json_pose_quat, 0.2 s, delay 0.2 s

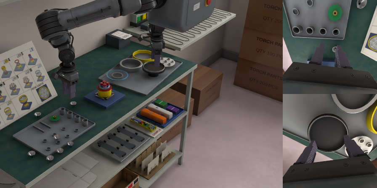R 276 -271 89, -1 0 -100, 69 -72 -1, 78. L 378 306 113, 0 0 -100, 99 -15 0, 34. Base. Camera -791 1467 1125, 47 -71 -53, -82 -57 4
{"right": {"position": [0.276, -0.271, 0.089], "rotation": [0.003, -0.928, -0.373, 0.004], "gripper": 0.078}, "left": {"position": [0.378, 0.306, 0.113], "rotation": [0.000, 0.759, 0.651, 0.001], "gripper": 0.034}, "base": [0.000, 0.000, 0.000]}

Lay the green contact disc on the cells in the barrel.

{"right": {"position": [0.276, -0.271, 0.090]}, "left": {"position": [0.389, 0.380, 0.078], "rotation": [0.000, 0.666, 0.746, 0.000]}}
